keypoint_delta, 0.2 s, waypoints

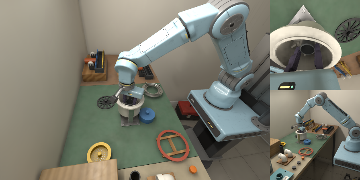R -8 422 409, 0 100 0, -95 0 30, 38. Camera 513, 5 65 76, 100 -8 0

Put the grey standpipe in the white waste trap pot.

R501511500491500502509500497
